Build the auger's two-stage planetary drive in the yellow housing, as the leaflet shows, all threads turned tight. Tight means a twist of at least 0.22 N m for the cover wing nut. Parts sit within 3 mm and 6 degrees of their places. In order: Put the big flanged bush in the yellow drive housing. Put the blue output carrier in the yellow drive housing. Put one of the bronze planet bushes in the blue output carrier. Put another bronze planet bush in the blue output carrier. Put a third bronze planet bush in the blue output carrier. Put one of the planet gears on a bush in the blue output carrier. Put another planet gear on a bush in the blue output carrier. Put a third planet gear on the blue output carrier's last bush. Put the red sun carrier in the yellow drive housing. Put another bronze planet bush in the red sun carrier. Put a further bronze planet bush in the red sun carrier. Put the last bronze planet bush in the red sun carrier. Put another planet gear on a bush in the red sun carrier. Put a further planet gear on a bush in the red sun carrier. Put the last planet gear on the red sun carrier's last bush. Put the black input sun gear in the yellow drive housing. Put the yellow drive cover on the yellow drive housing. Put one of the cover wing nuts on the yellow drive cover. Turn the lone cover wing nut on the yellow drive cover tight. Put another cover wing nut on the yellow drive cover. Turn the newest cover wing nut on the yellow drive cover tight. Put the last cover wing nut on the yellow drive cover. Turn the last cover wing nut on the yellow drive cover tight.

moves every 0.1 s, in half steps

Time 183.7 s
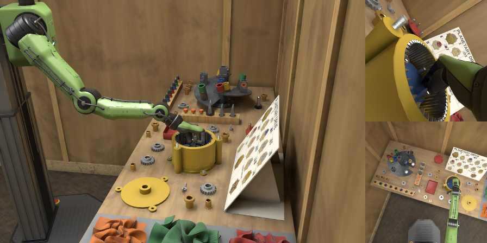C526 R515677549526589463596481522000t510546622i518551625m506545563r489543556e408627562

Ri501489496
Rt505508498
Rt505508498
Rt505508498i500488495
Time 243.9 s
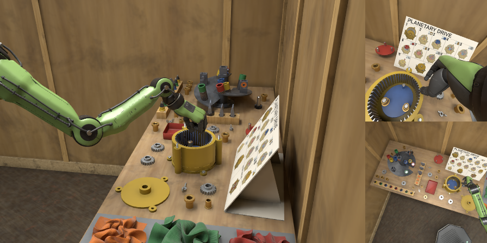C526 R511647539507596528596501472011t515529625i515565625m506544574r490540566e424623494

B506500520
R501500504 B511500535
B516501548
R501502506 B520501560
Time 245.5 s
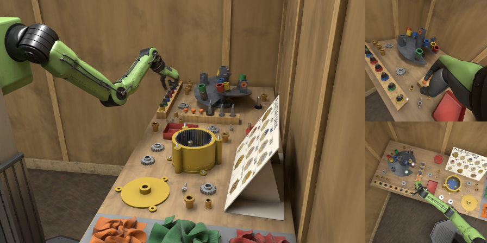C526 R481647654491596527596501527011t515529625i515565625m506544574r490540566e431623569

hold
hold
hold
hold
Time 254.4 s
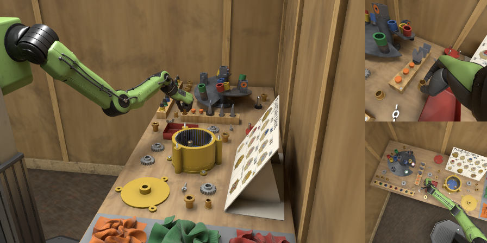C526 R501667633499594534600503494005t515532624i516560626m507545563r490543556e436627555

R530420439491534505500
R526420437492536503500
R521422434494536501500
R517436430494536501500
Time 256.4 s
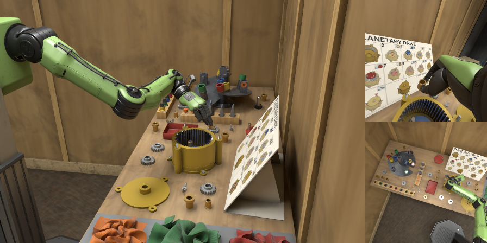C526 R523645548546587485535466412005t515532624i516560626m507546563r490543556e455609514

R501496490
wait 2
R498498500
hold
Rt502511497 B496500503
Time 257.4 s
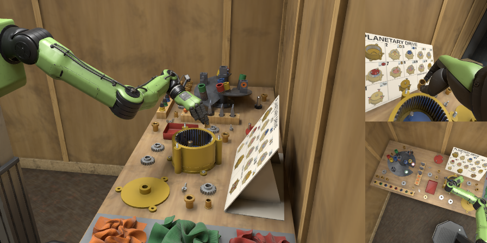C526 R518645551547587487541466415005t516532624i516559626m507546563r490543556e453608512

B444498548
B449498546
B460499537
B475499523
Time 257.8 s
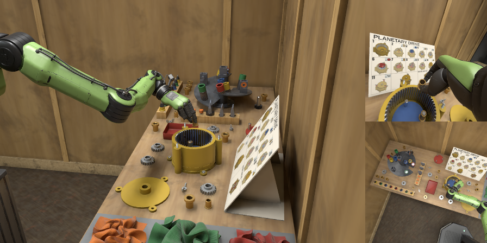C526 R507644553548587494552466421005t516532624i516559626m507546563r490543556e448608506

R501502504
R502502502
hold
hold
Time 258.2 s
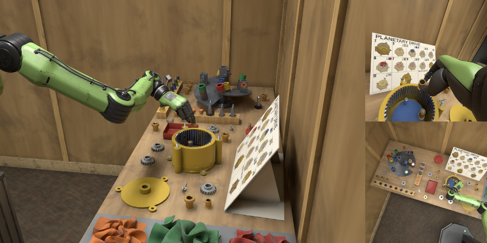C526 R506645554549587494553466422005t516532624i516559626m507546563r490543556e447608505

R498498498
hold
hold
hold
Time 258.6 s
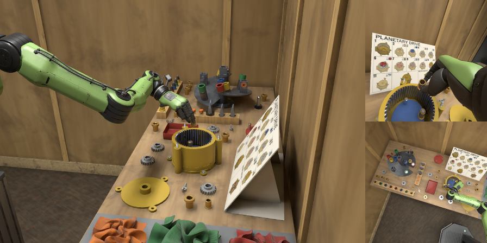C526 R506644553549587494553466422005t516532624i516559626m507546563r490543556e447608505

hold
hold
hold
R500506500e500506500
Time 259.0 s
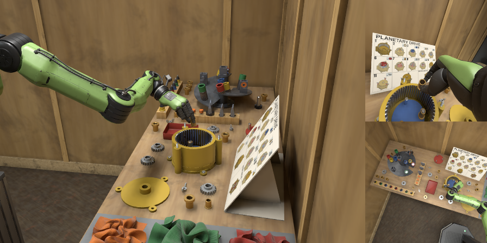C526 R506644553549587495553466422005t516532624i516559626m507546563r490543556e447608505

R500520500e500520500
R500532500e500532500
R500530500e500532500
R500516502e500520500
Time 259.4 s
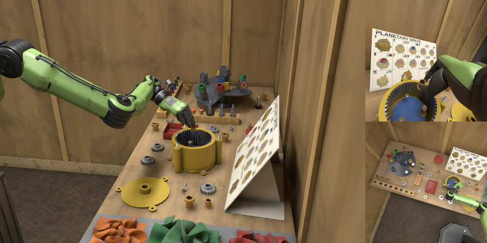C526 R506650553548587494553466422005t516532624i516559626m507546563r490543556e447613505

hold
R498498500
hold
hold
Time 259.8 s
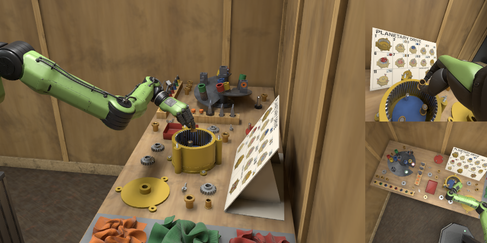C526 R506651554549587494553466422005t516532624i516559626m507546563r490543556e447614505

hold
R498502502500498500500
hold
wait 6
R498498502
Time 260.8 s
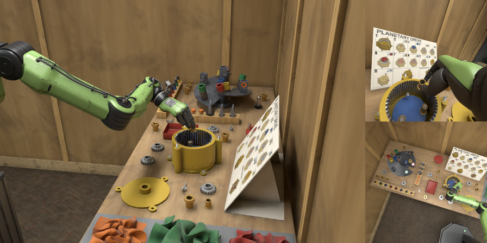C526 R506651554549587495553466423005t516532624i516559626m507546563r490543556e447614505

hold
hold
hold
R504500501502506500500
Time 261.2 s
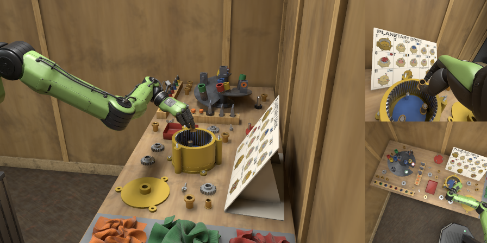C526 R506651554549587495553466422005t516532624i516559626m507546563r490543556e447614505

R508502503506512503500
R512504504509520505500
R516506504511526505500
R520506503513530506500
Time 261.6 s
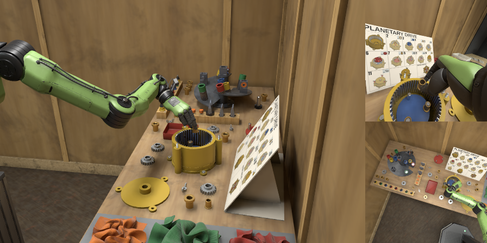C526 R508652555544589494541474413005t516532624i516559626m507546563r490543556e446615511

R522508503515532506500
R522508503516534504500
R520508503516532504500
R520508503518532504500
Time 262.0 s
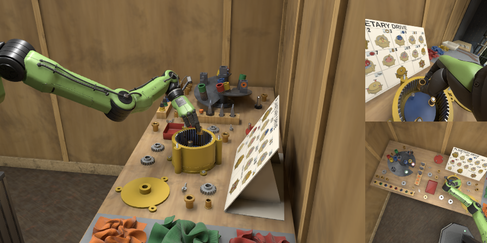C526 R513654555539592494520486403005t516532624i516559626m507546563r490543556e445614522

R522508501518532502500
R524512501518530500500
R520520501518526500500
R512536502512514500500
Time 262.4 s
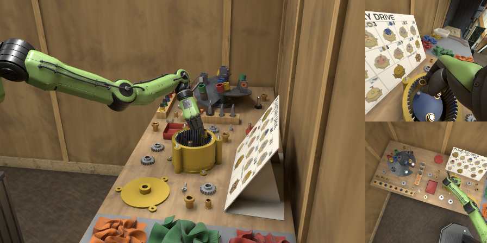C526 R517658556537593498499499400005t516532624i516559626m507546563r490543556e445609532

R506550501506500499500
R502552498502492498500
R500542498500490500500
R500522500
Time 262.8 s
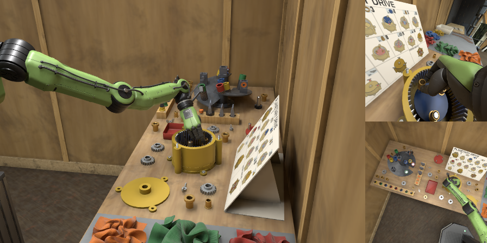C526 R518668556537593501504500400005t516532624i516559626m507546563r490543556e444612533

R500506500
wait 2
R500500500
R500502500500498500500
R498506500
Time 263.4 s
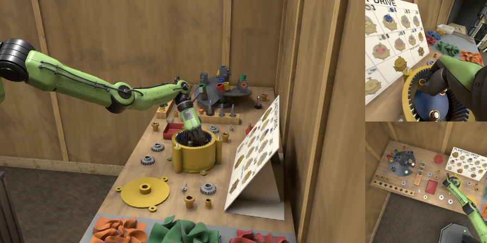C526 R518668556537593502505500400005t516532624i516559626m507546563r490543556e443612533

R498506500
R500506500
R502506500500498500500
R500506498
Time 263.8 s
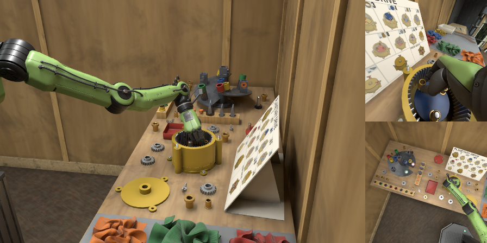C526 R518670556537593502506500400005t516532624i516559626m507546563r490543556e443612533

R500506498500498500500
R500506500
R500506500500498500500
R500508498
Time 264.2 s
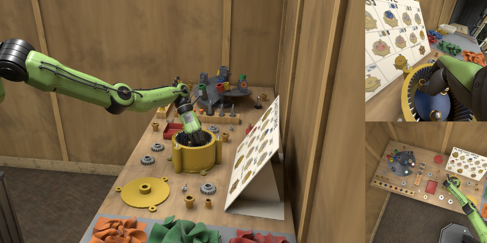C526 R518671555537593503507500400005t516532624i516559626m507546563r490543556e443613533

R500510498500498500500
R498510498500498500500
R498512498500496500500
R500512498
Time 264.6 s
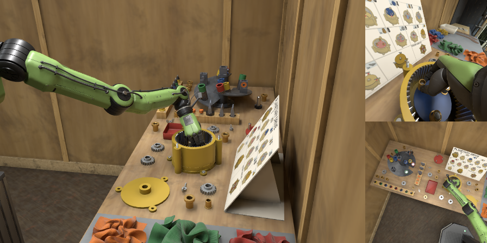C526 R518674555537593503509500400005t516532624i516559626m507546563r490543556e442614533

R500510498500498500500
R500510498500498500500
R500512498500496500500
R500508500
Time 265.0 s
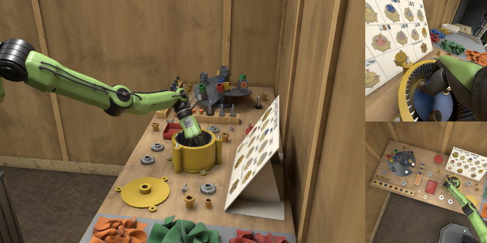C526 R518676555537593504511500401005t515532624i516559626m507546563r490543556e442615532

hold
R500500500
hold
hold
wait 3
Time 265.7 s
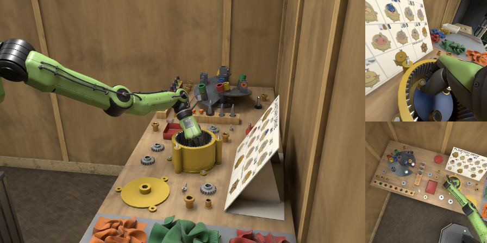C526 R518676555537593504511500401005t515532624i516559626m507546563r490543556e442615532

Rt501506498i501494498
Rt500501500i500499500
Rt500499500i500501500
Rt500498500i500502500
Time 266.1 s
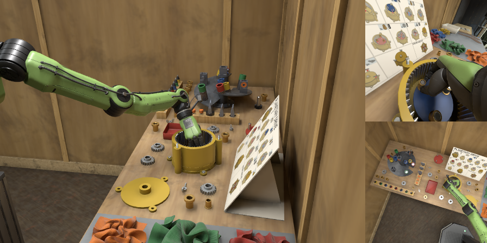C526 R518676555537593504511500401008t515531625i516561626m507546563r490543556e442615532

Rt500497500i499503500
hold
Ri499503500m500500502r500499502
Rt500501500i500502499m500501504r500499505
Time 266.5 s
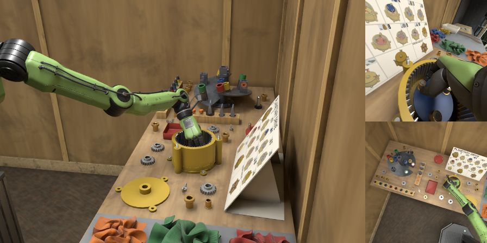C526 R518676555537593504511500401012t515528625i515564626m507545564r490542557e442615532

Ri500501499m500499505r500497506
Rm500498507r500498506
R500492500500502500500i500499500r500499505
R498474502500508500500
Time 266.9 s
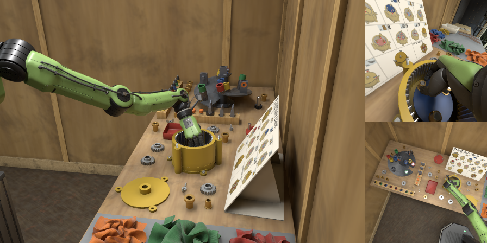C526 R518675555537593504510500400010t515529625i515564625m507544571r490540564e442615532

R495450505500516500500m499500502r500500502
R487424508500524500500m499500502
R485408510498522500500r500500501
R486408514498508502500
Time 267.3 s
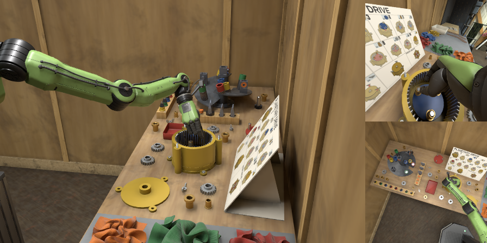C526 R516659557537593498496500400009t515529625i515564626m506543573r490540566e444610534

R490422519495492505500m500500501
R495446520493476505500
R499464520493466505500
R497474520491462505500
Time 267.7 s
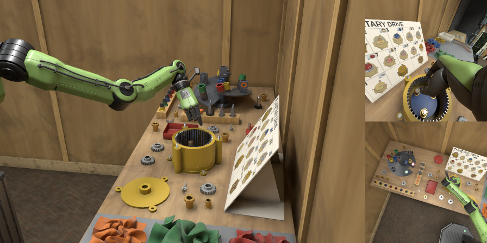C526 R515648561534594501514495401009t515529625i515564626m506543574r490540566e446609531

R495474520489462505500
R493474519489464505500
R491474521489464505500
R487474521487464504500
